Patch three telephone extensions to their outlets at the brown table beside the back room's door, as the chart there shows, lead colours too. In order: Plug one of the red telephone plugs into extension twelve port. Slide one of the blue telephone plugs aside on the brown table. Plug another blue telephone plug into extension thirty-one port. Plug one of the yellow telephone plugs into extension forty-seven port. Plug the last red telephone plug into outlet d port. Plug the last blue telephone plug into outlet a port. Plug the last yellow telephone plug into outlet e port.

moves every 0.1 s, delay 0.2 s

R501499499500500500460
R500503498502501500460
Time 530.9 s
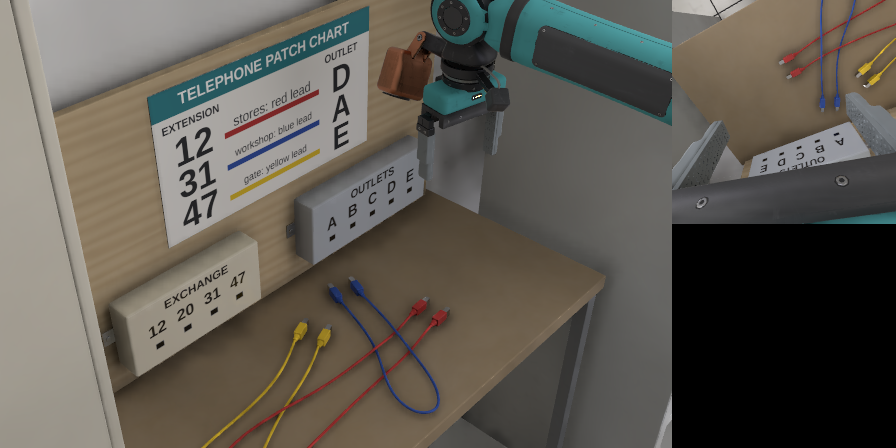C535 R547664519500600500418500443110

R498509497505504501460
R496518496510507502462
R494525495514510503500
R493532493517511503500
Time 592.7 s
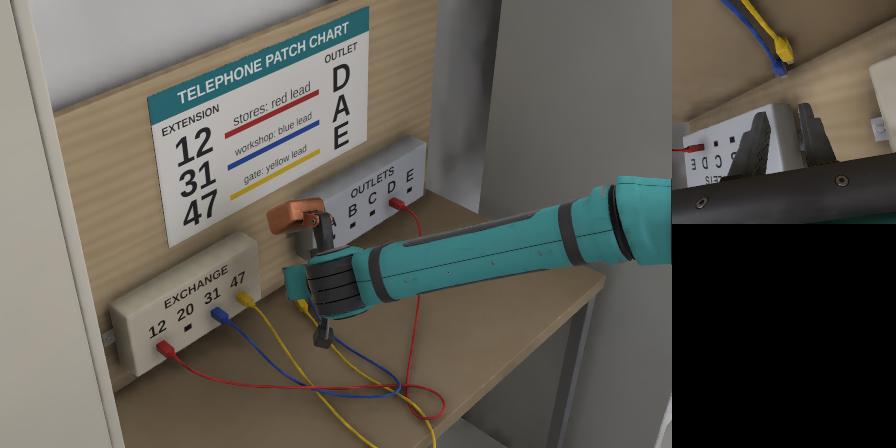C535 R493718523479558579403500474028

R497518516500503500500
R494528525500504499500
R493533529
R494530527500502500500
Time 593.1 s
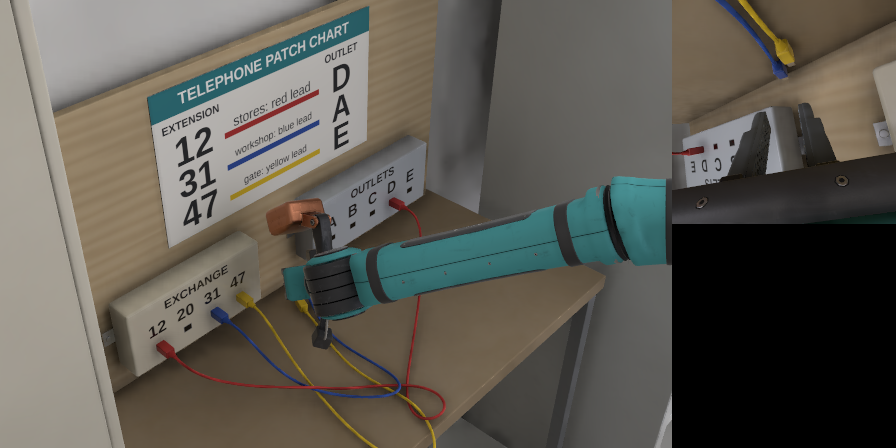C535 R492721526480558579403500476028

R496525523
R498517516
R499512511
R500507506
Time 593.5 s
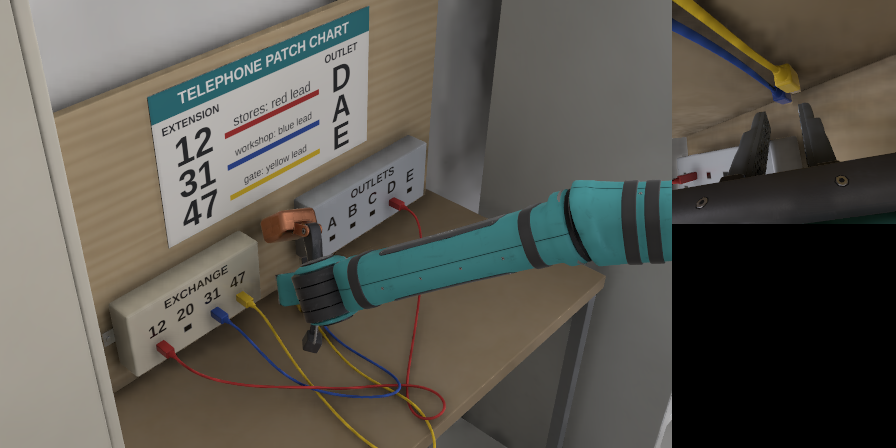C535 R490731535483558579402500478028

hold
hold
R501499500500500500472
hold
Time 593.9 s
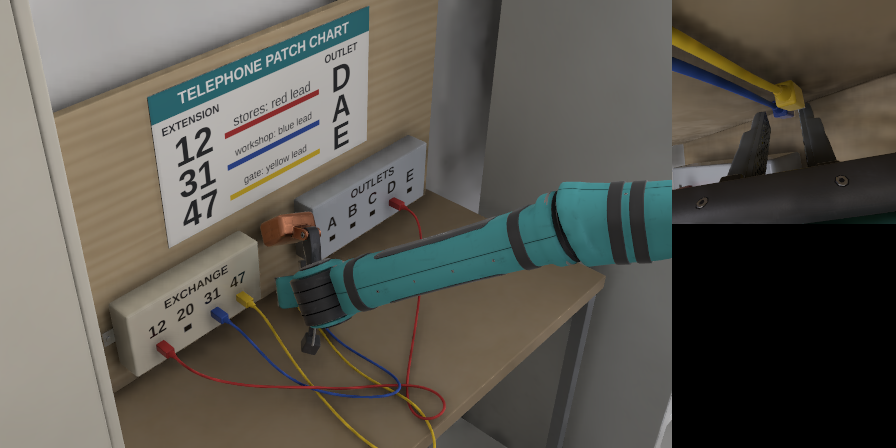C535 R489734537482558579402500478028

hold
R501498500
hold
hold
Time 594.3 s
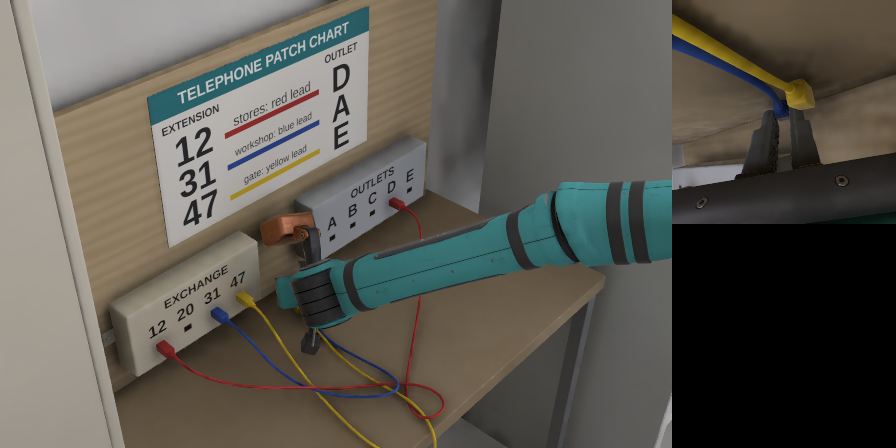C535 R489734537483558579402500478012

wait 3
R501498500
hold
hold
R507491492501500499500
R514483484502499498500
R522476477504498494500
R526473477506496490500
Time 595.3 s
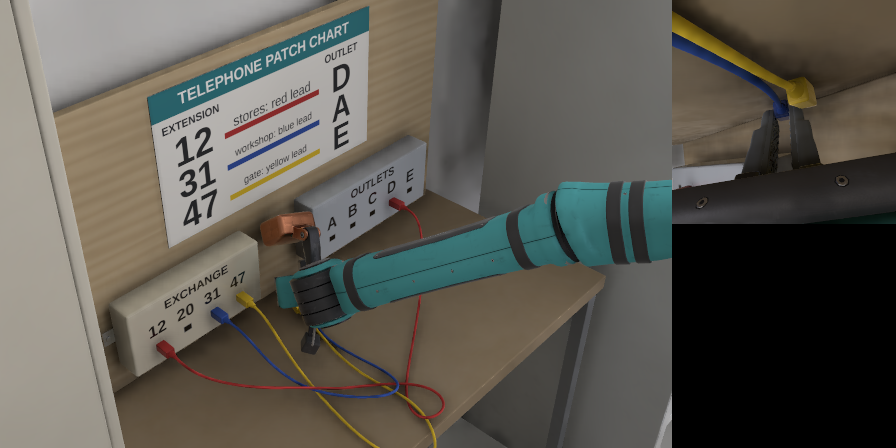C535 R489734537483558579402501478012

R523478484509494485500
R518483493511492482500
R513489500512492481500
R510492504512492480500
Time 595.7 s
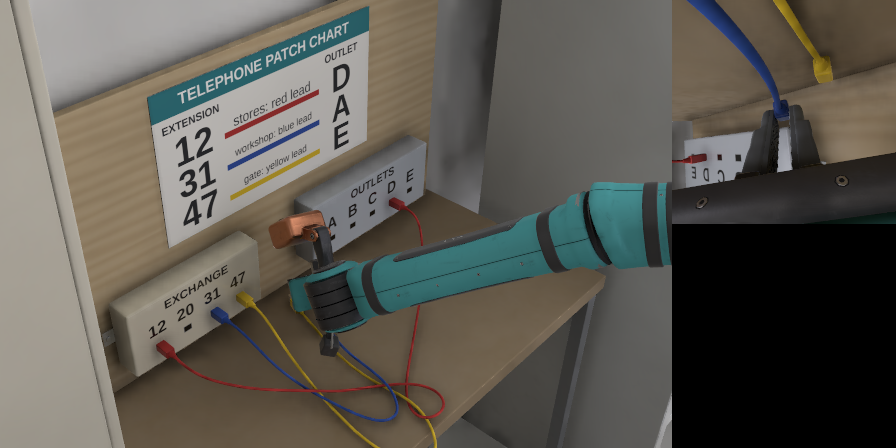C535 R496726530485555582404511475012

R508492505512492481500
R508492505512492480500
R509492504512492481500
R511491503512493481500
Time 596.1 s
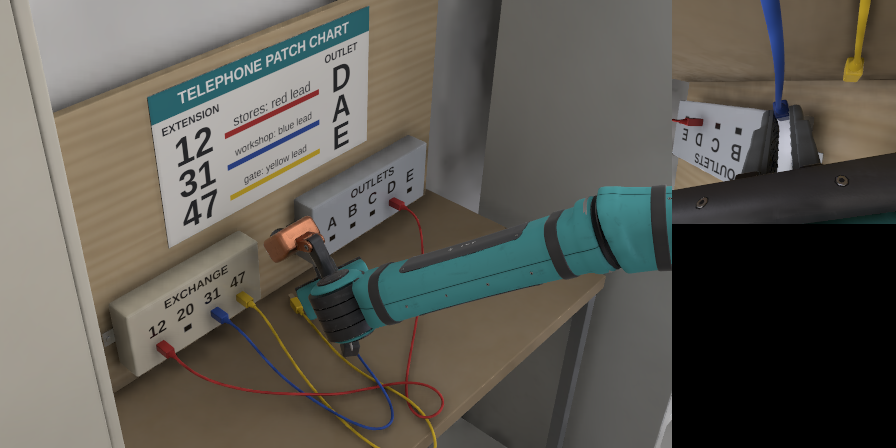C535 R500723530488545588413538469012

R512491503512492481500
R513490503513492480500
R513491504512491480500
R513492506512491481500
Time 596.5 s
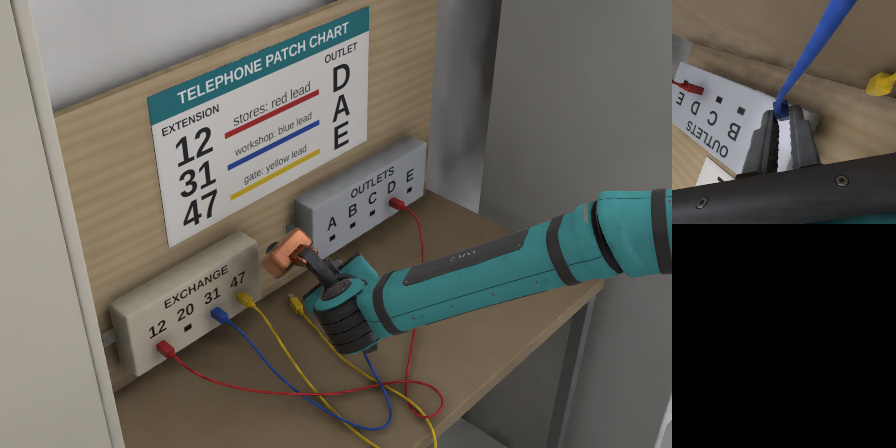C535 R503721532489536593427560468012

R512492507512491481500
R511493507512491481500
R509493505512492480500
R507493503512493480500
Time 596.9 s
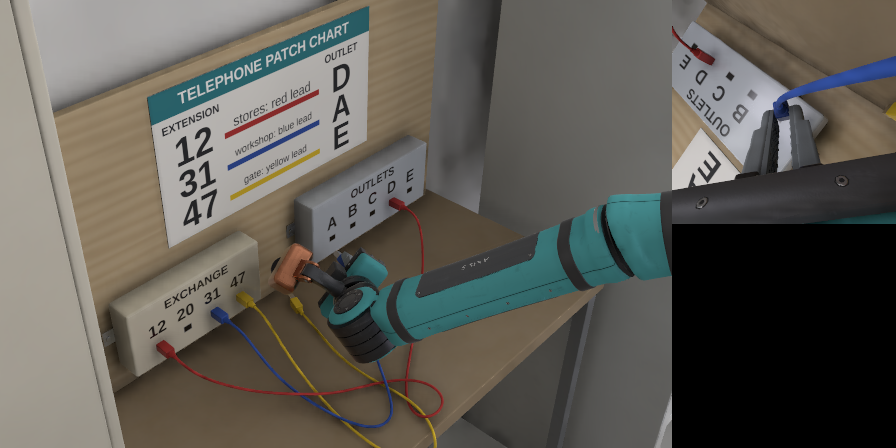C535 R507718534486525596446579471012

R504494500512494480500
R501494498513494480500
R497495495513495480500
R494495493513496481500
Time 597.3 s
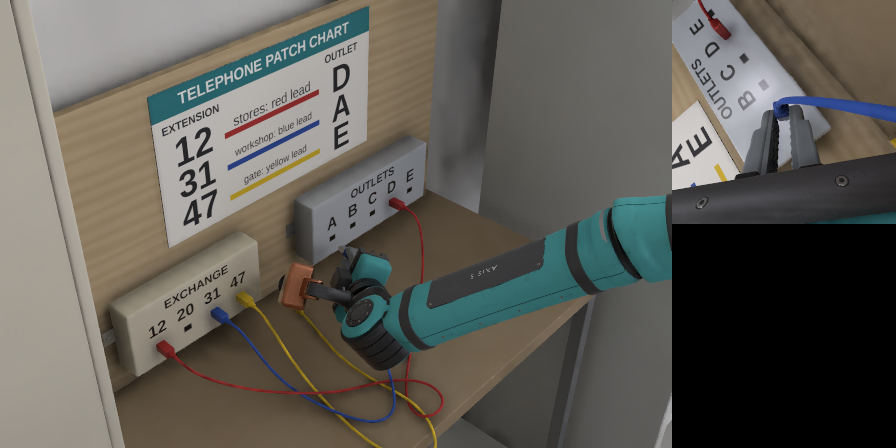C535 R509717534483516597467592479012

R492495494513497482500
R491496496512498484500
R491499502509498487500
R492500506507499491500
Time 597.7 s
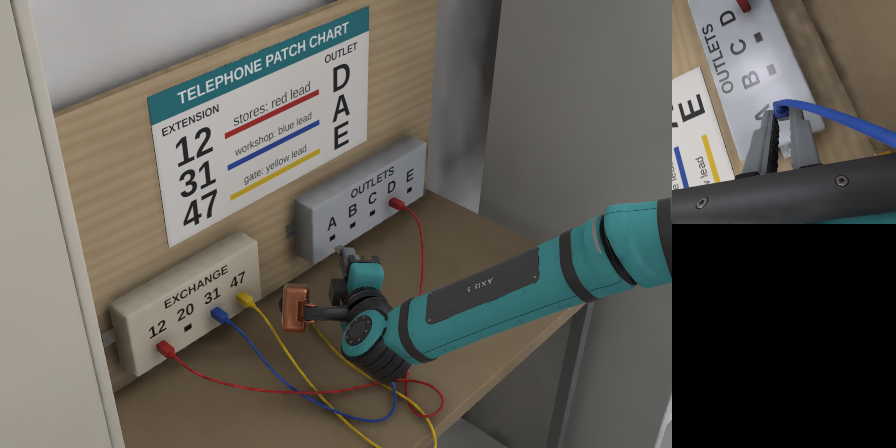C535 R507716533481506598489599492012

R495500507
hold
R501499501501500499500
hold
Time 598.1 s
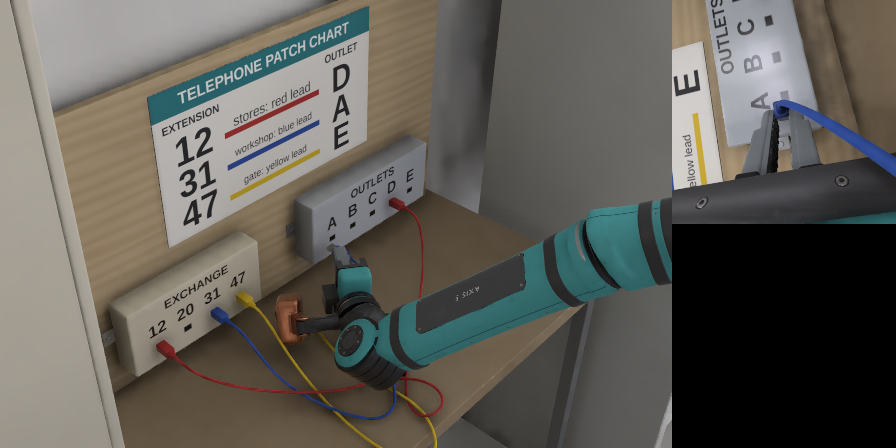C535 R504716534480500598499600500012

hold
hold
R502499501
R503498503
R505498504
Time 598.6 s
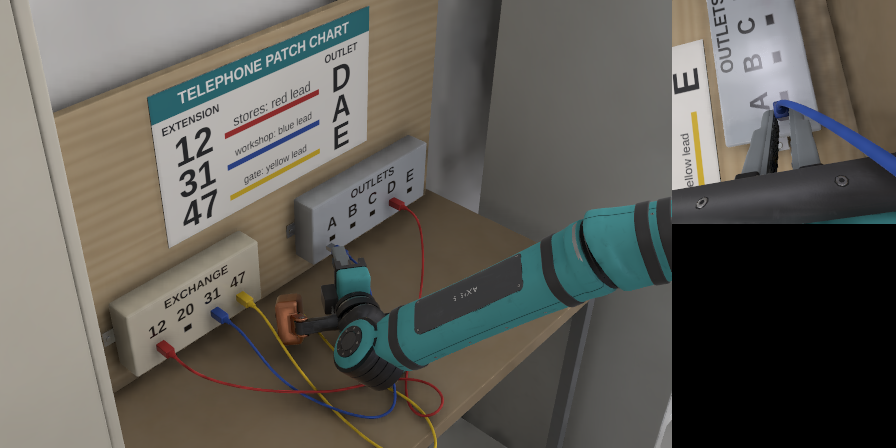C535 R504716534480500598500600500012

R506498505
R507499505
R506499506
R506499506
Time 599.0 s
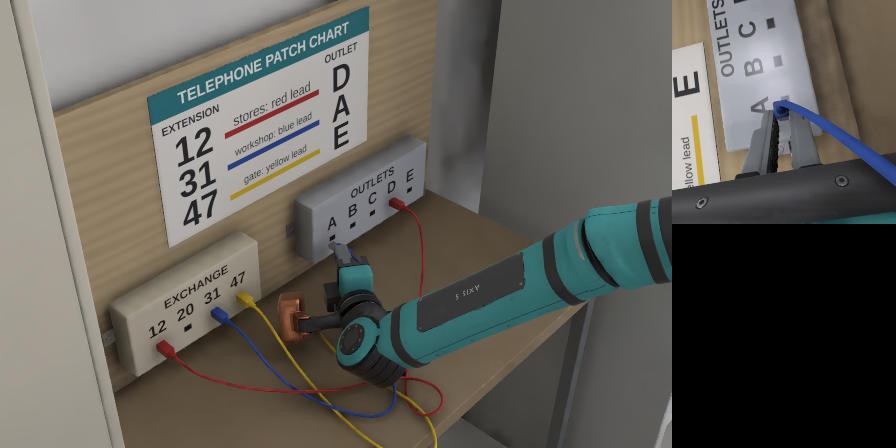C535 R505716536480500598500600500012

R505498506
R504498506
R502498505
R500499505
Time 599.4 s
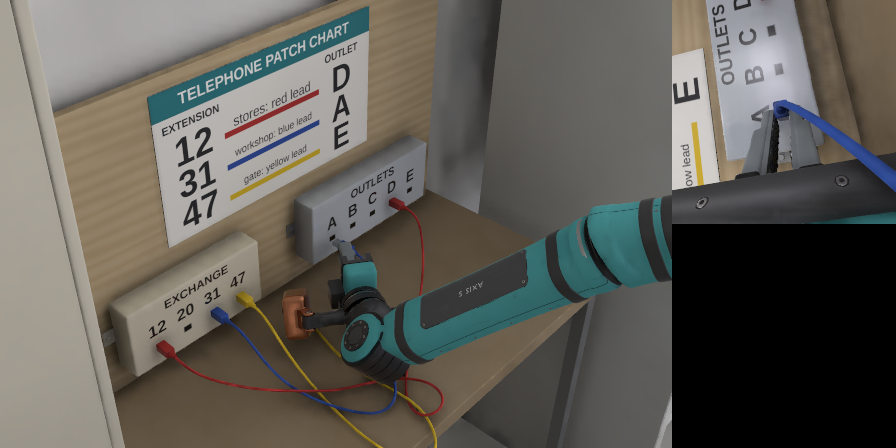C535 R507716538480500598500600500012

R499499504
R497499505
R497498505
R496498505
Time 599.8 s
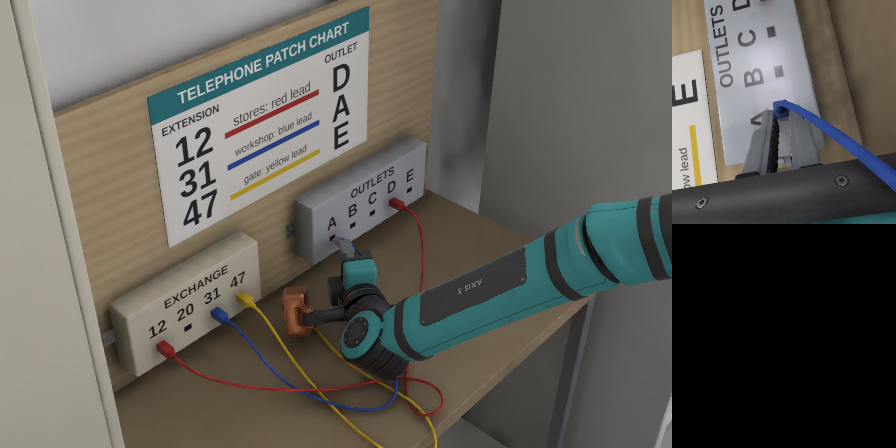C535 R506716540480500598500600500012

R496498505
R496499505
R495498505
R495498505
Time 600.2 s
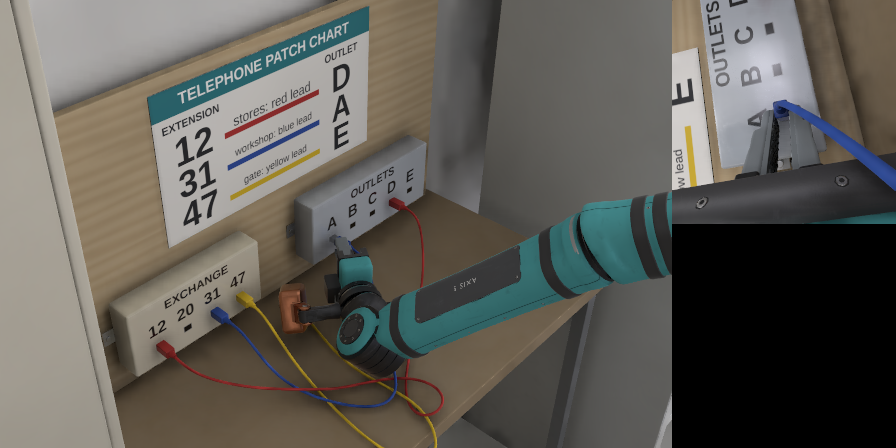C535 R505716541480500598500600500012

R495498505
R494498506
R494498507
R494498507
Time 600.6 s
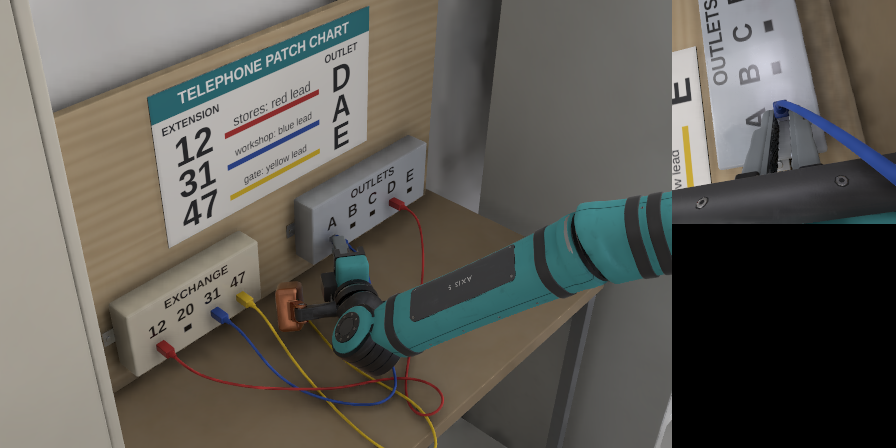C535 R504716542481500598500600500012

R494498506
R493498507
R501498500500499500500
R501499500500498500500
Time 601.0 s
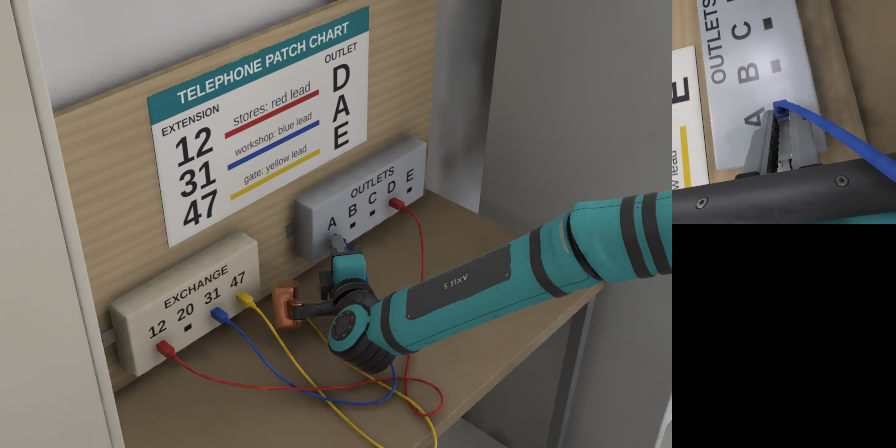C535 R503716542482500598500600500012

hold
hold
hold
hold
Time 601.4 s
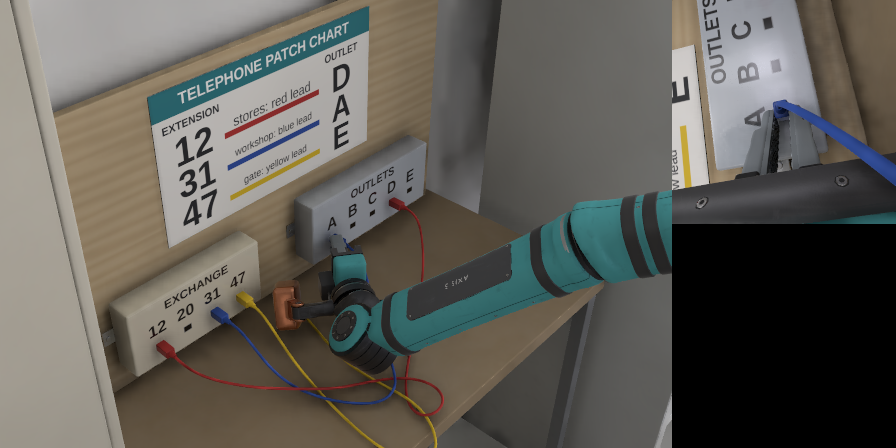C535 R503716542481500598500600500012

R501498500500498500500
R502498499
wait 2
R502498499
hold
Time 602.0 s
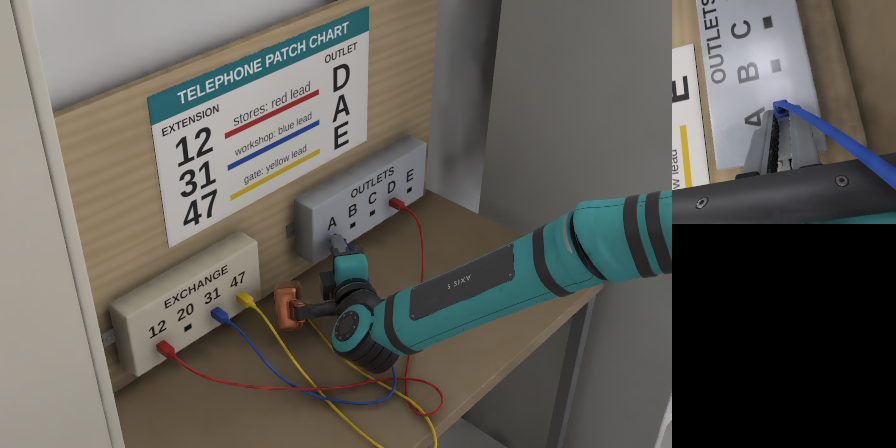C535 R503716542480500598500600500012

R502498499500500500516
hold
hold
hold
R503498494498500501508
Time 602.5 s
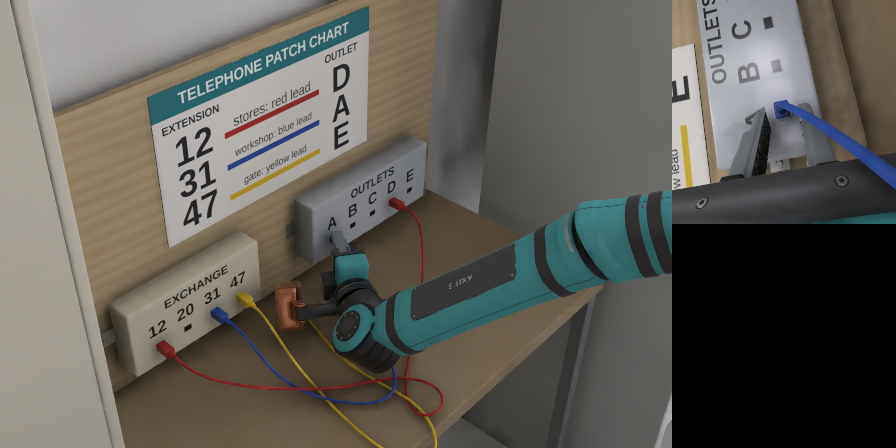C535 R503716542480500598500600500028

R505497484496499502500
R507495478492498505500
R508494479488497508500
R507493485484495510500
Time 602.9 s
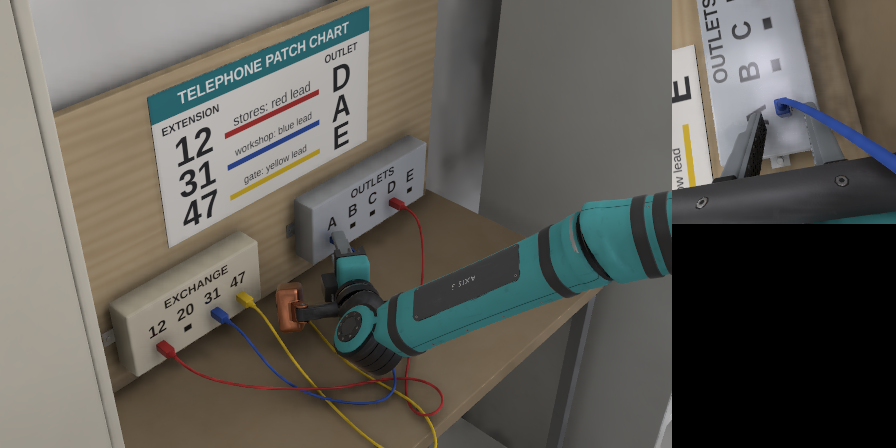C535 R504716538479503598499600497036

R504491491481494512500
R502489494480494513500
R500487495480494515500
R498487493480495516500
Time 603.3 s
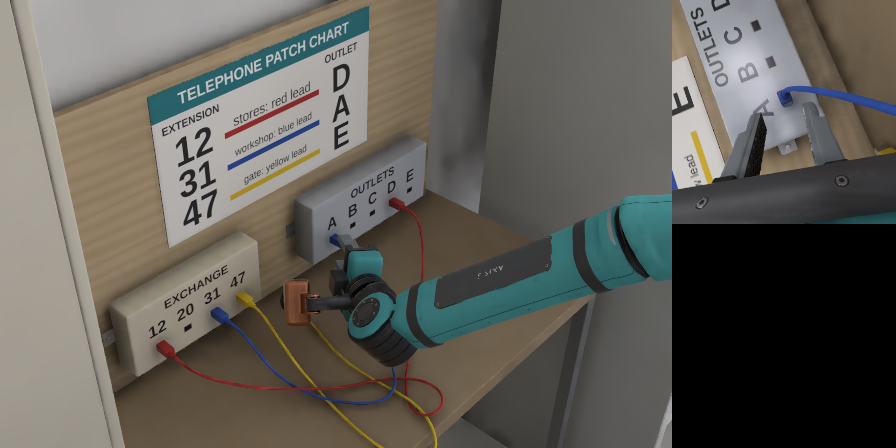C535 R506714535473516595489597480036

R497488491481496517500
R495492488482499518500
R495498485483502518500
R495504482484505518500
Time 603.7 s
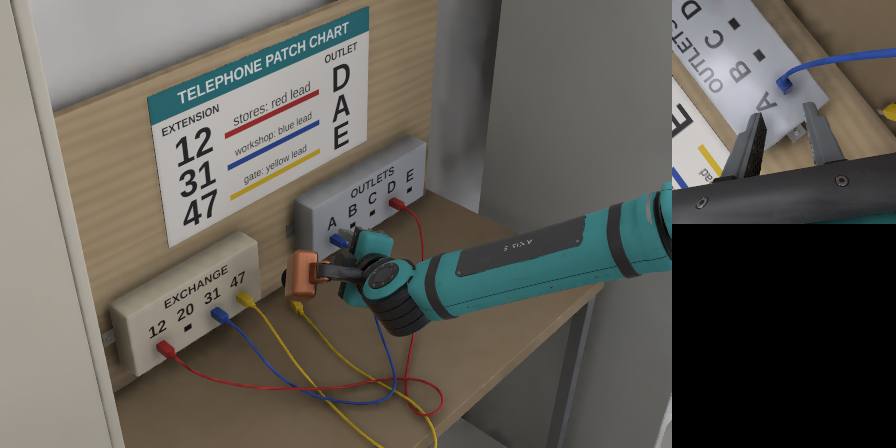C535 R504710532463532587471586457036

R496509481484508518500
R496511481484509518500
R496510482483509517500
R496507483483507517500
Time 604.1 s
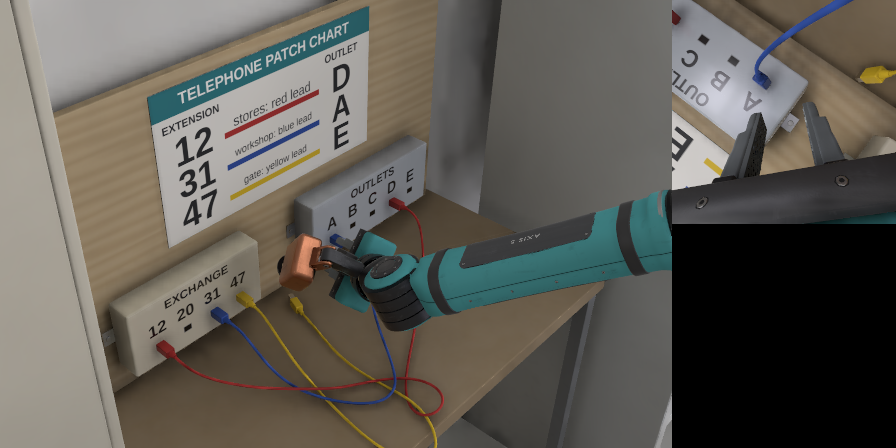C535 R503713526462540584452569445036

R497502484483505518500
R497500486482504518500
R498498486482503518500
R497499487481503517500
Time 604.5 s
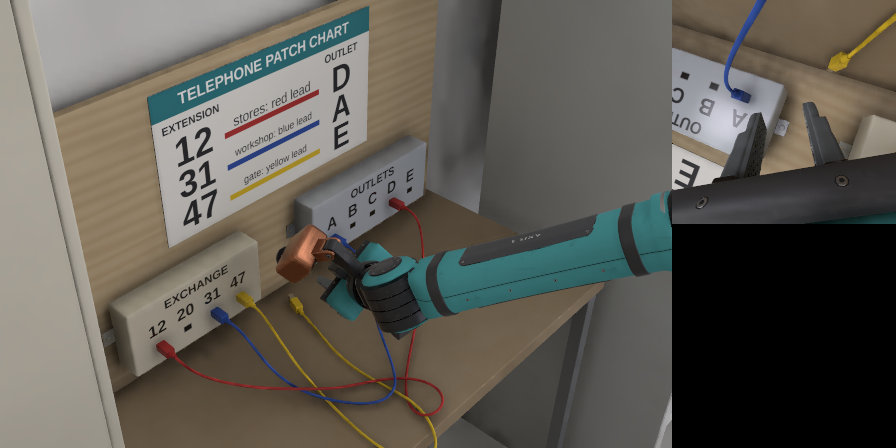C535 R501715521459548578436546438036

R497499486481503517500
R497501487482504516500
R496503489484504515500
R496506492486504512500
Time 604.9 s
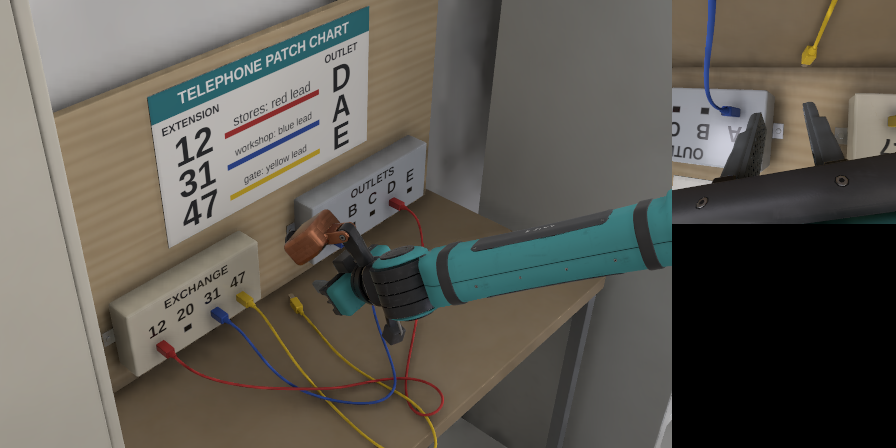C535 R500715517452555569427519434036

R495509497489503509500
R496510500492502506500
hold
hold
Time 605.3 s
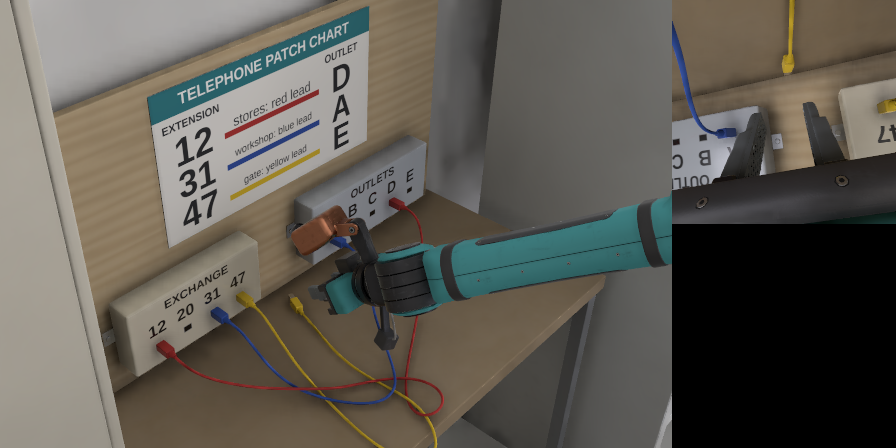C535 R498717515448558563424503435036

hold
hold
R493509505501499500500
R485519512501497500500
R478531519501496500500
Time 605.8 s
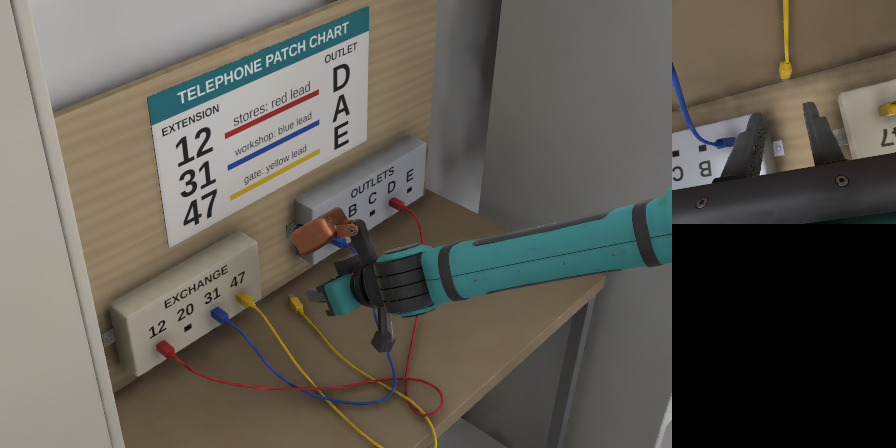C535 R497719515448558562423500436036

R476534522500496500500
R480531519
R484525516
R490517511
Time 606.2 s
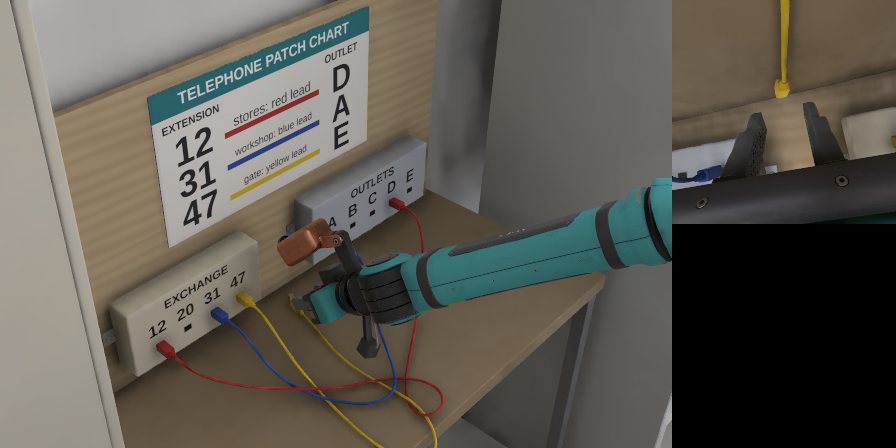C535 R490730522445558560426500433036

R494510507
R498505504
hold
hold
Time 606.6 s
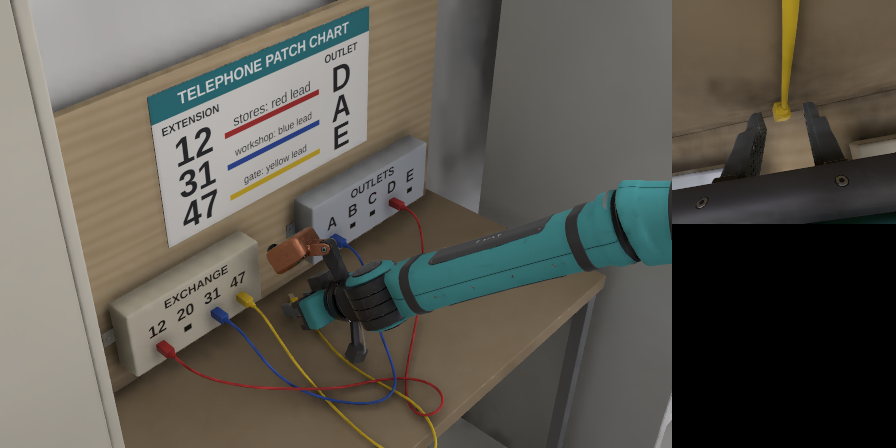C535 R487735525445558560426500432036

R501499500500500500464
hold
hold
hold
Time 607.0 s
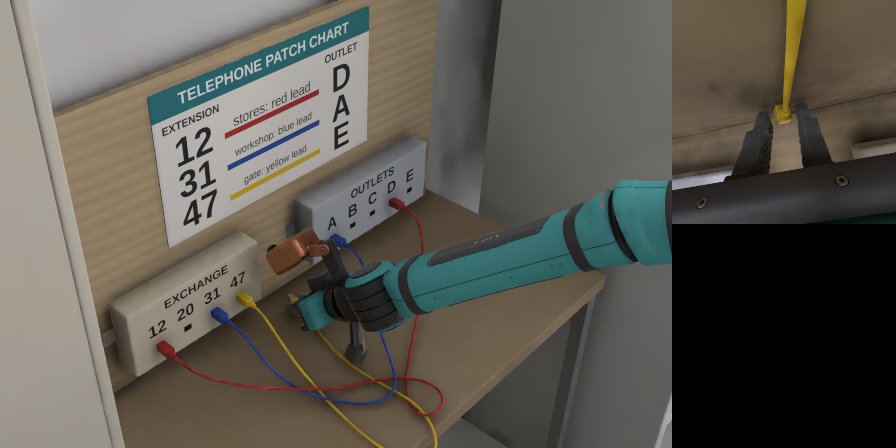C535 R487735525445558560426500432014

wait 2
R507489496501500500500
R514478492503499499500
R525466491507498496500
R533460494512497493500
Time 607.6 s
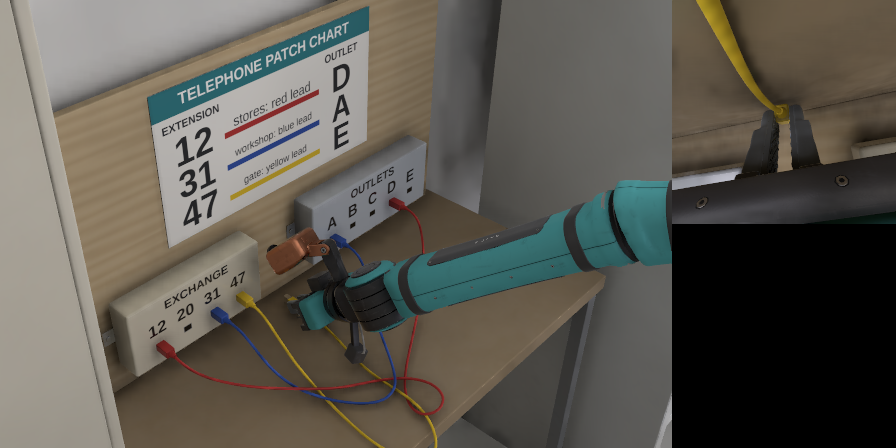C535 R488733524445558560426501432012

R537460501516497490500
R538463507518497488500
R538467513519497486500
R539470516519498486500
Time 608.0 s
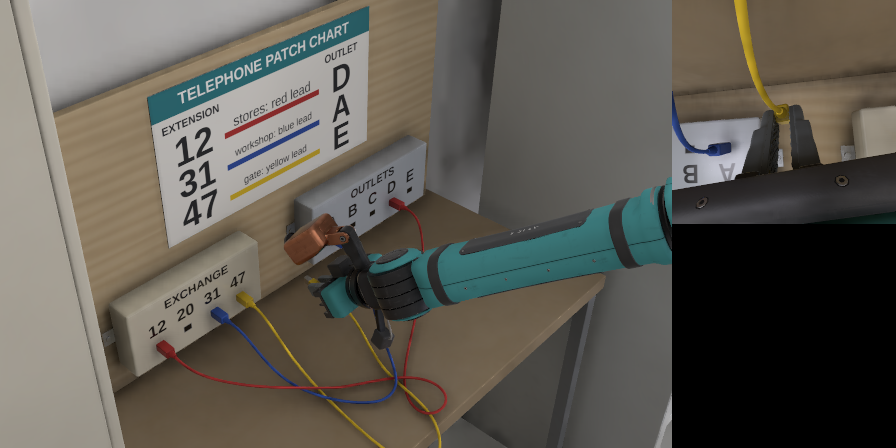C535 R499721524448553567430518431012

R540472519519499485500
R543475521519500485500
R545478525519501484500
R547482528518502484500
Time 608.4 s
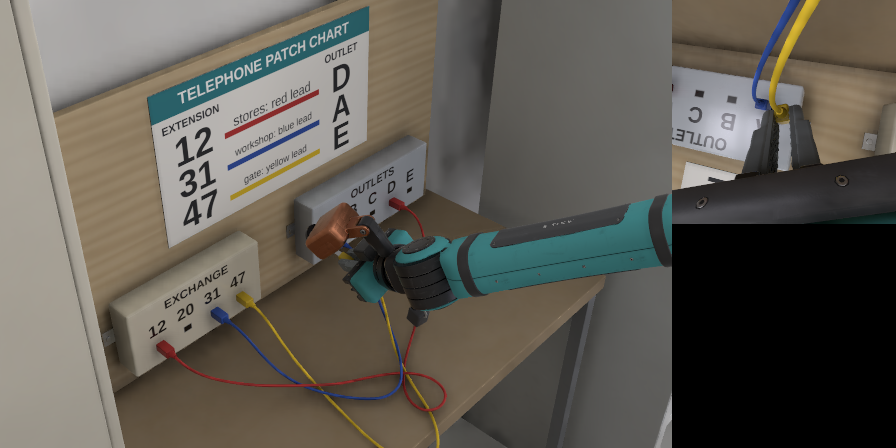C535 R511712529455546576437544436012

R547486534517502483500
R548491540516502482500
R547497546514500481500
R546503551513499481500
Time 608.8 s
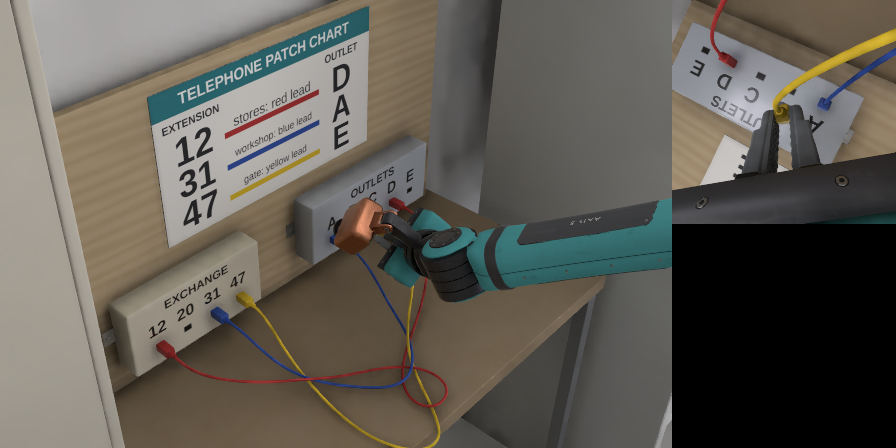C535 R526707540464538585447567448012

R544510553511498480500
R541515553510498479500
R537518550510498478500
R532520544511499478500
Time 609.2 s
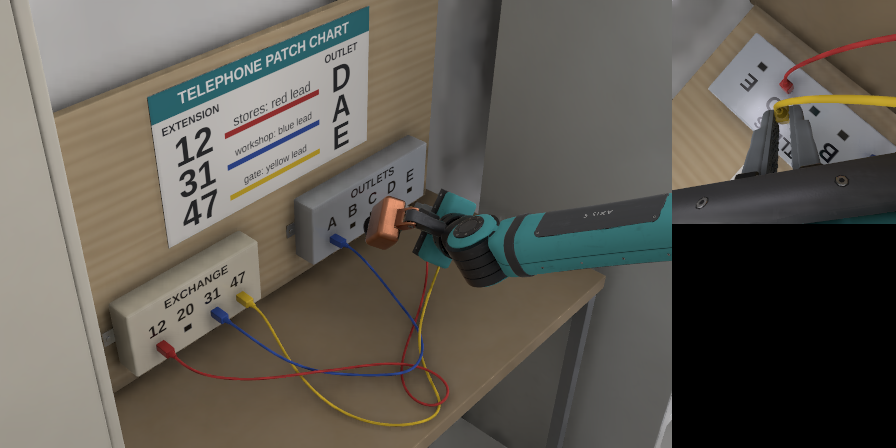C535 R540710557470533589464583457012

R522518535512500480500
R512515524514501482500
R498509513517502484500
R489503504520502487500
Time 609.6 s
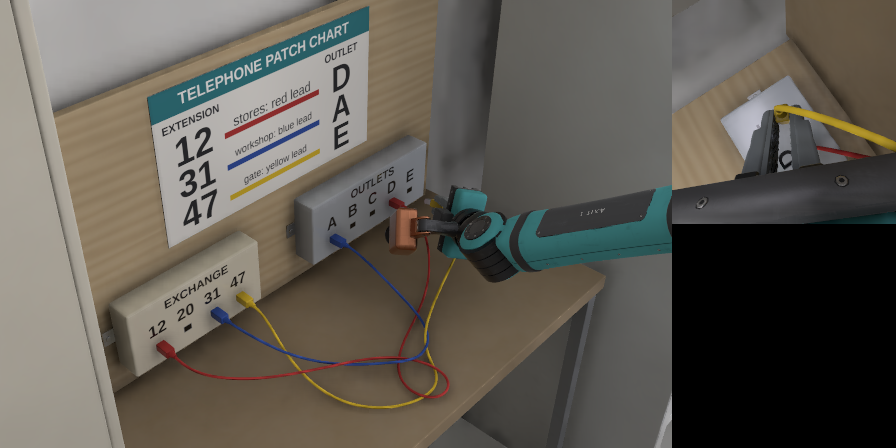C535 R548716570476528593486594468012

R481498497520501490500
R477495494519500493500
R478496496516499496500
R481497500512499498500
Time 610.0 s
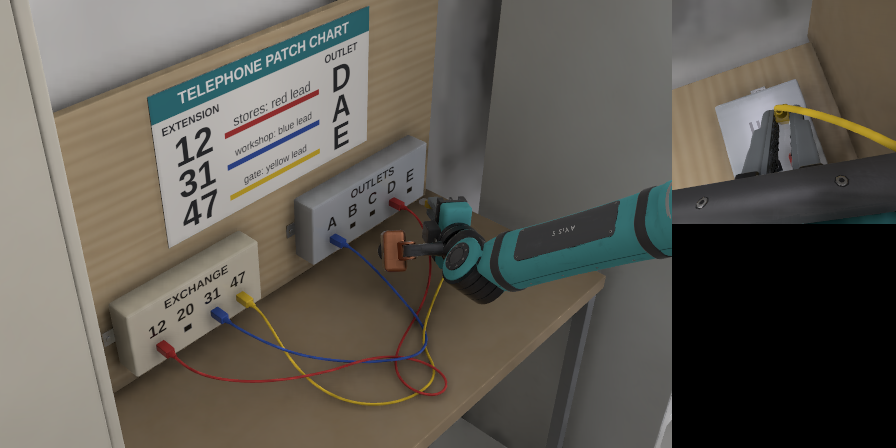C535 R544717570480511598498599489012

R488498502
R494498502504500500500
hold
hold
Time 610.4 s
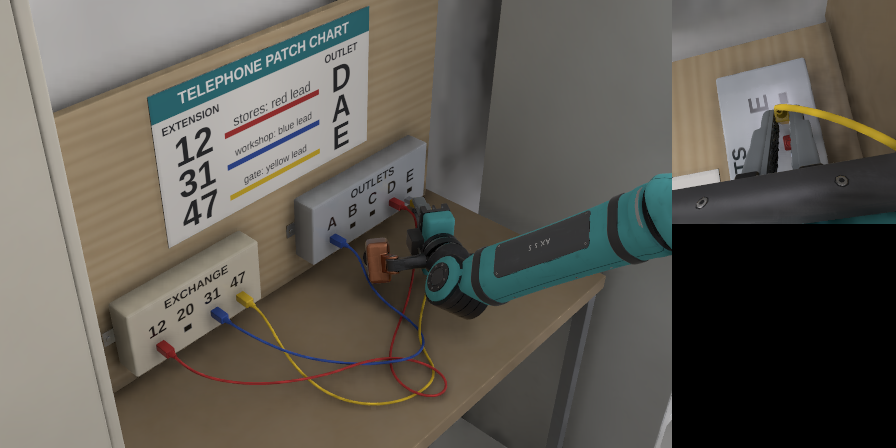C535 R538716571480501598500600499012

hold
R501499500
R503499502
R505499503
R506498505
R507498505
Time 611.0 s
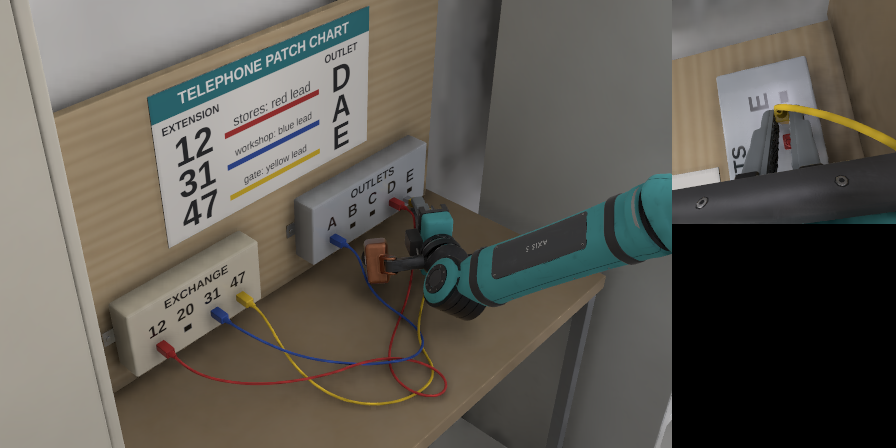C535 R538716571480500598500600500012

R507498505
R506499505
R505499506
R505499506
